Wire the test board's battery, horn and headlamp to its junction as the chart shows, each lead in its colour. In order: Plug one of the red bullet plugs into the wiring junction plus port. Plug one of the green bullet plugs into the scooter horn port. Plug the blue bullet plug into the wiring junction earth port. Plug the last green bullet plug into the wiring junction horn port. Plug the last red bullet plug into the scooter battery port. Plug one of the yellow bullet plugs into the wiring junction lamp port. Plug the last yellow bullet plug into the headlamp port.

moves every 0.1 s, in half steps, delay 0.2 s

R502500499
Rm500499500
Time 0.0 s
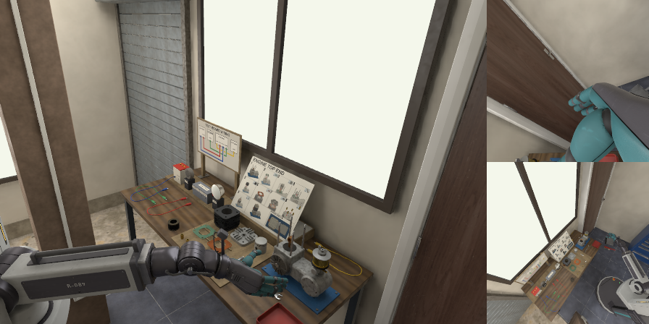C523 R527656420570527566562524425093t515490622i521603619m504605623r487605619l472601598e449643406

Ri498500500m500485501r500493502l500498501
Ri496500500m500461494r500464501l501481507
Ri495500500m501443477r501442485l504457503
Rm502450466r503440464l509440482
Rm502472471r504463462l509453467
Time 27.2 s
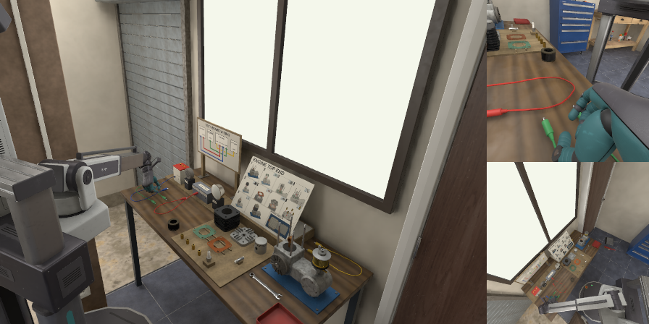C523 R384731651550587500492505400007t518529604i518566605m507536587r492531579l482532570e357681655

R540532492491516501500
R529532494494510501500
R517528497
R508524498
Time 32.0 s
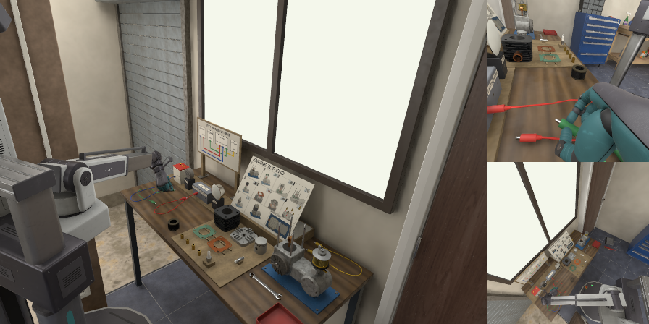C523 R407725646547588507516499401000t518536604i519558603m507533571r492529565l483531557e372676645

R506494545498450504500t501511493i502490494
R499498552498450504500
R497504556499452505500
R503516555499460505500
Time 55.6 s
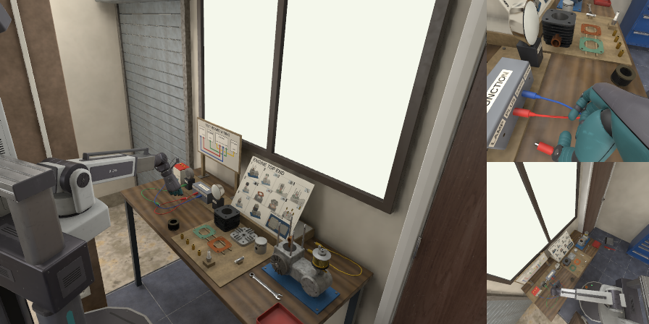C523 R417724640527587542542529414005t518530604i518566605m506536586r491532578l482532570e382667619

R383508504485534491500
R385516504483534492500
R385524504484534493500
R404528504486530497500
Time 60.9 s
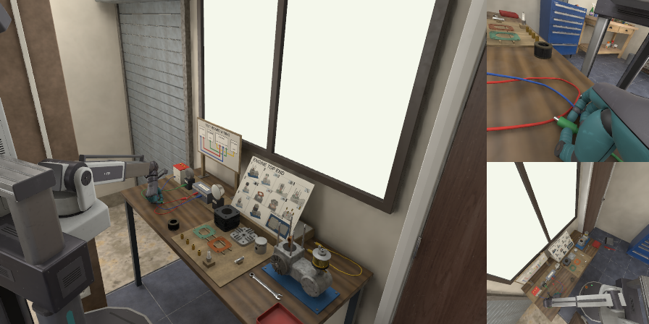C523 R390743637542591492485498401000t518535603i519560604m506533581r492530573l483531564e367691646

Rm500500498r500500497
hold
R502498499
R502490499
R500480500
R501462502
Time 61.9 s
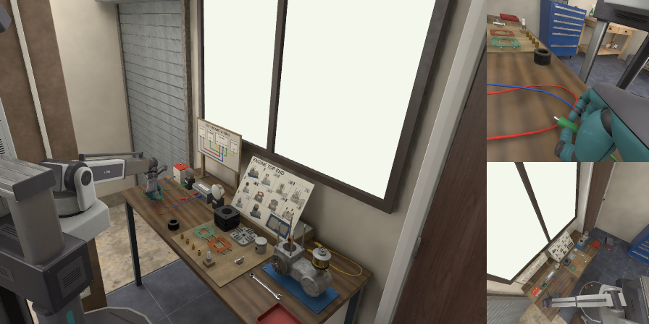C523 R390735637542591492485498401000t518535603i519560604m506533577r492530570l483530562e367684646

hold
R504496500t500502499i501495498
R515482498503494501500t500504498i501493496m500500497r500500497l501501499
R529466494506484499500m500499496r500499496l501501498
R551454488511472498500t500506497i501493496m500499496l501500497
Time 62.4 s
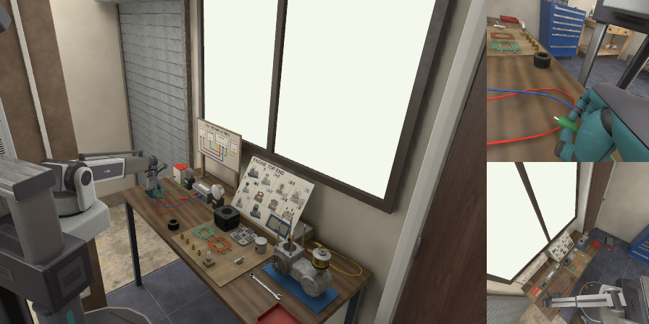C523 R390734637542591492485498401000t518535603i519560604m506533577r492530569l483530562e367683646

R570450481513462499500i501492496m500500496r500500496
R581458476516454500500t501508496i502491495
R587468473518452499500t501509495i502490494r499500497l501500499
R588478472519452500500t501511494i502489493
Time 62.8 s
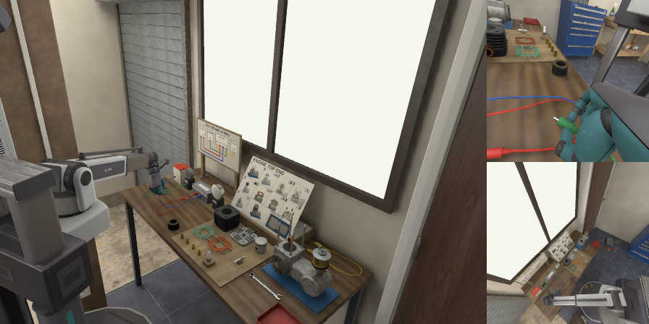C523 R400725635542591506504505400000t517536603i519559604m507532572r492529566l483531558e371673636

R588486472518452503500t502512493i503488492m500500499
R589496474516450504500t502513493i503486492
R589506474518450506500
R589514474516452507500i503487492
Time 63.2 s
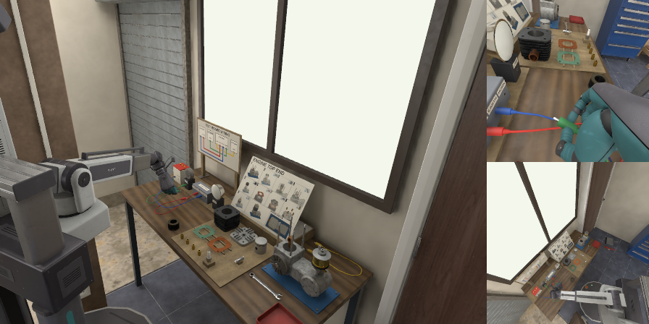C523 R418720631534589531537518409000t517536603i519559604m507533571r492529564l483531557e381666616

R589522476516454507500t502513492
R578530490513464506500
R562538502508476505500
R541536510504488502500
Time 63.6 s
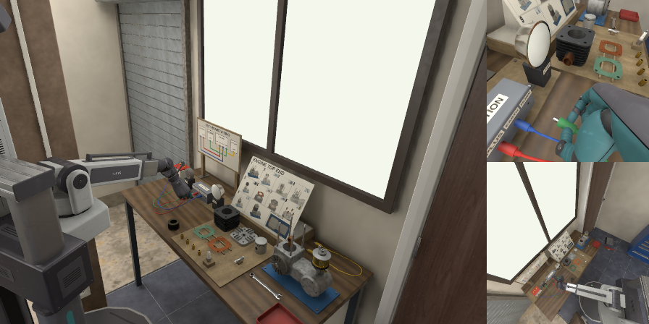C523 R433722627518586548562528427000t517536604i519558604m507533570r492529564l483531557e397666598

R523526511
R511514507
Rt501509494i502491494
Rt501506497i501494497r500500498
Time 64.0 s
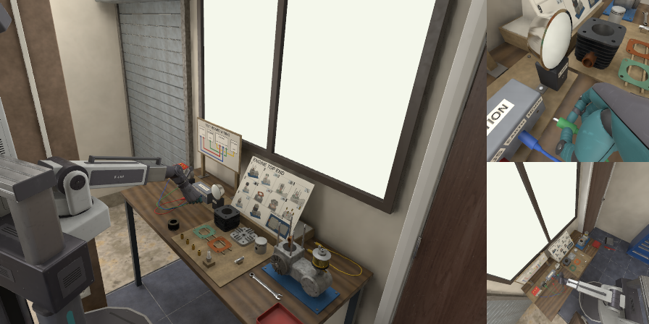C523 R444729628507583555571534439000t517536604i519558604m507533570r492529564l483531557e406671595

hold
R501502502t501506496
R503506505501500502500
R508508509502502503500
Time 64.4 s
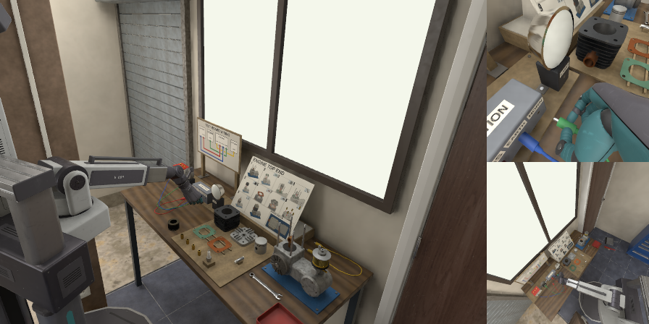C523 R445729628507583555571534439000t517536604i519559604m507533570r492529564l483531557e407672595

R514512512504504507500
R517516516505506509500
R518514517504506507500
R517510516503504505500
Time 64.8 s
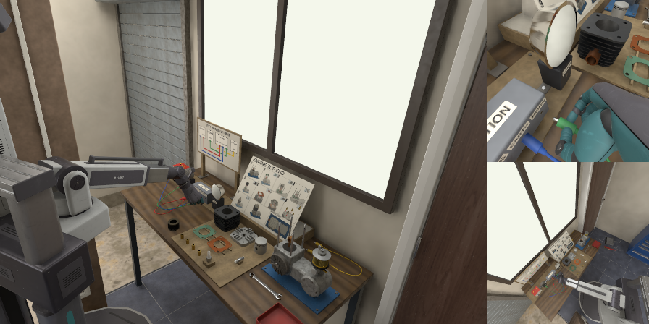C523 R446731630506583556570537438000t518536604i519559604m507533570r492528564l483531557e409673597

R514506512
R512502512
R510500508
R506500506
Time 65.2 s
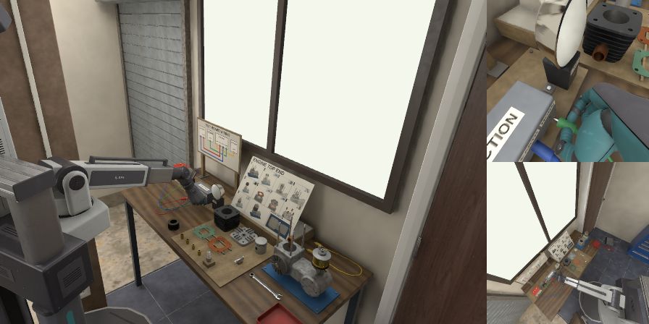C523 R450733633505582558566541437000t518536604i519559604m507533570r492528564l483531557e413675600

hold
Rt501507496i502492495l500500501
Rt501508495i502490494
Rt501510494i502489493
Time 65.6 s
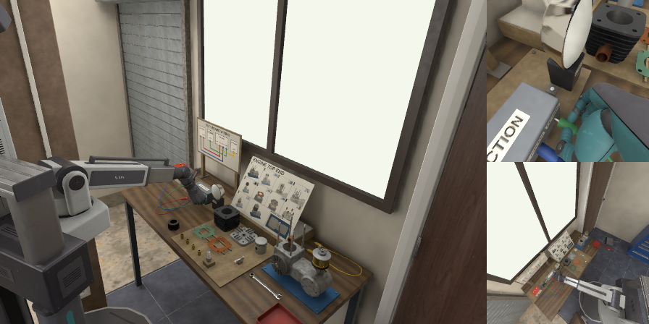C523 R451733634505582558566541437000t517536604i519559604m507533570r492528564l483531557e414675601

Rt502513492i503487491r500501499
R504498502498504501500t502519487i504482486
R504498502498506504500t503519487
R502498503498504504500t503521486i504482487
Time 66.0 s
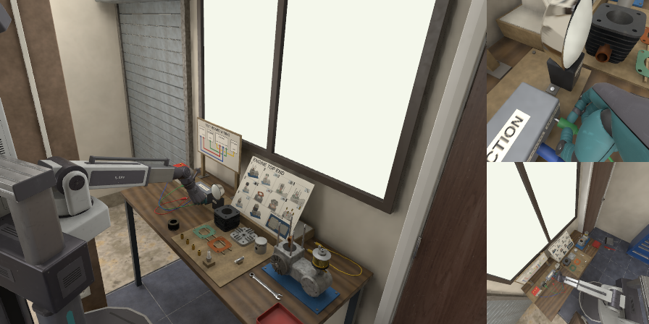C523 R451733634505581558566541437000t517536604i519558604m507533570r492529564l482530557e414675601

hold
hold
hold
hold
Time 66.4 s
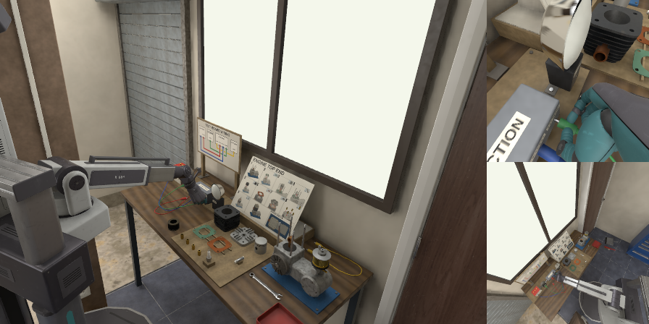C523 R451733634505582557564541435000t516536604i519557603m507533570r492529563l482531557e415674602

R505500504
R507500507
R510500508t504521484r499500499
R511500510
R512500512
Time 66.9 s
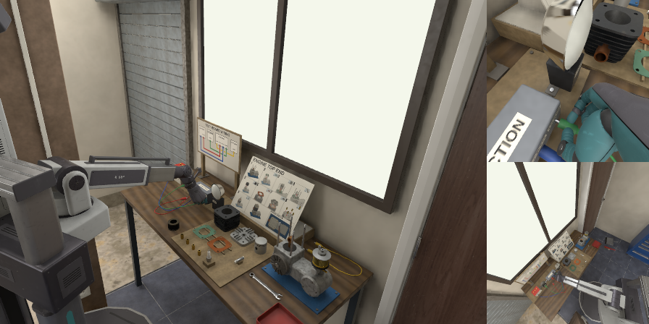C523 R451733634505582557564541435000t516537604i519557603m507533570r492529563l482531557e415674602

R513500513
R514500515
R514500515t505520486
R514502515
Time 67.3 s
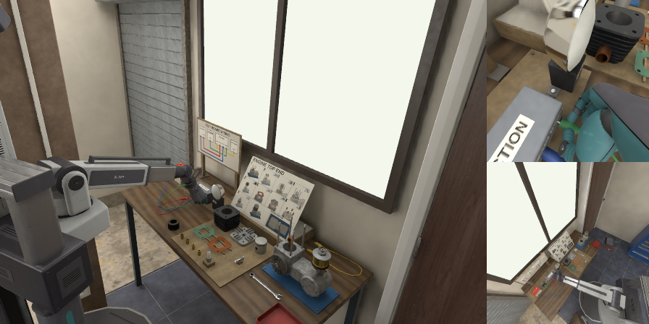C523 R452733635505582556563541434000t514537604i519558603m507533570r492529563l482530557e416674603

hold
hold
R504502507
R501502502
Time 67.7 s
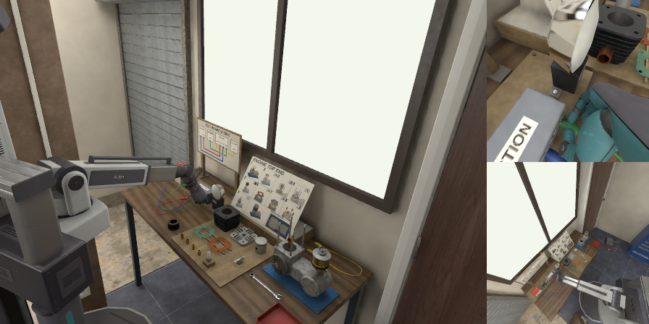C523 R453733636505582557563541434000t514537604i519558603m507533570r492529563l482530557e417674604

R497502499
R493502497
hold
hold
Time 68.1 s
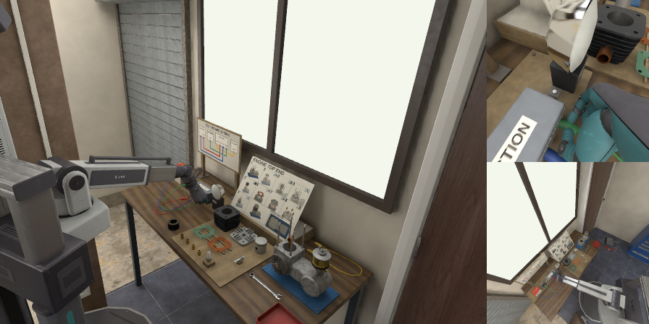C523 R452733635505582557564541435000t515537604i519557603m507533570r492529563l482530557e417674603

hold
R500500500
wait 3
R500500500
hold
hold
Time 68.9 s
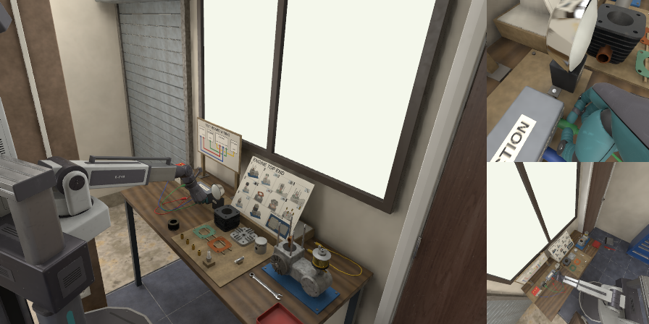C523 R452733635505582557564541435000t516537605i519557603m507533570r492529563l482530557e416674603

hold
Rt502515490i502487491l501500500
Rt501505498i501496498r500500499l501500500
Rt500499500i499500500r500500501l500500501
Ri500501500r500500501l500500501
Rt500499499i500501500r499500500l500500501
Rt500499499i500501500r500500499l500500499
Rt500497500i499503500
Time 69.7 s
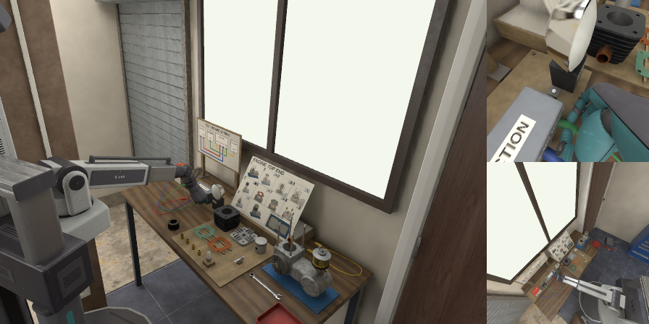C523 R452733635505582557564541435000t516535605i520559604m507533570r492529564l482530557e416674603

Rt500493501i499507501m500501506r500500503l501500502
Rt501495500i498507501m500502509r500499506l501501508
Rt501498499i499503501m500502509r499501510l501501506
Rm500502508l500501508
Rm500501503l500501505
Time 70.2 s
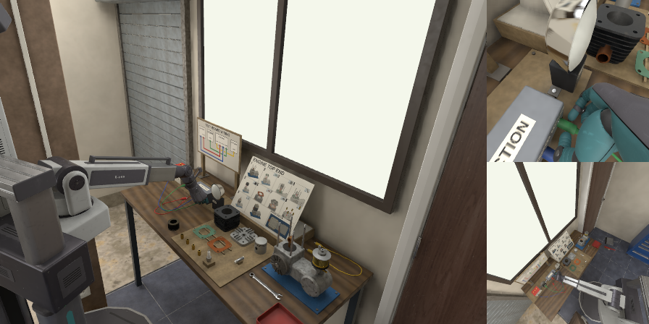C523 R452733635505582557564541435005t516529605i518566604m507534575r492529567l482530560e416674603

R500498500i500499500m500501503r500501503l500502504
R495488496m500501503r500501503l500501502
R489478493l500501502
R474466495498502497500m500501502
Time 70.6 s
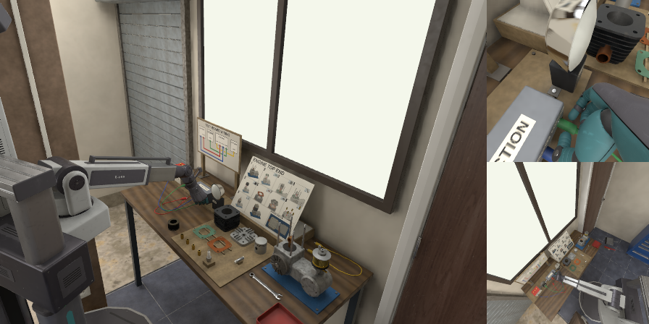C523 R452733635505582557564541435006t517529604i518566605m507535582r491530575l482532567e416674603

R456462501493506493500m500500502l500500503
R433474513489510486500
R414490524486514481500m499500502l500500501
R404504531485516479500l500500501
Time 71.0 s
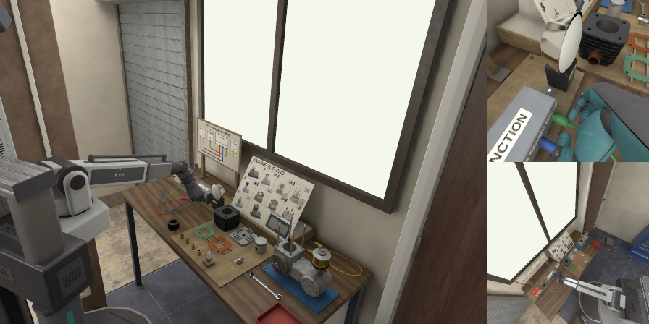C523 R448727634507583556564539434006t517530604i518565605m507536585r491531577l482533569e410668603

R405512532483516480500
R405520532481516481500
R411526531482514483500
R430524524487510487500
